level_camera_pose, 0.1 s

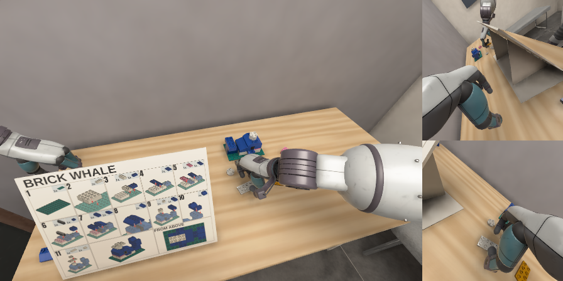R 131 561 326, 0 100 -1, -44 0 90, 22, tips 24 28 133, 25 88 135, 8 54 93. L -450 472 300, 0 100 2, -97 0 -23, 41, tips 21 -16 153, 22 -100 154, 9 -55 93. Base. Head 11 46. Camera 595, 0 72 69, 100 0 0
R533640331500600499456500590022t500500500i500500500m500500500 L388618325500600502403500477041t500500500i500500500m500500500 B500500500 E500500

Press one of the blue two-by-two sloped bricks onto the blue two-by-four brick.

R533640331500600499456501590022i500500501m499500500 L378618312499600501403499477041i499500500m500500499 E499500
